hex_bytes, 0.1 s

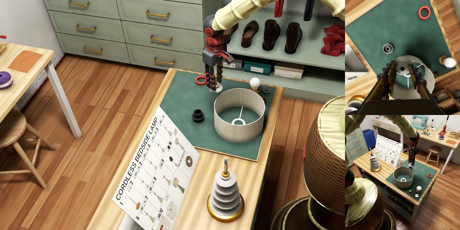R 67 1168 1206, 0 100 0, 73 0 69, 34. Base. Camera 1383, -7 75 66, 100 9 0

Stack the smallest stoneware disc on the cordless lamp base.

73372273A800800800D08800800800
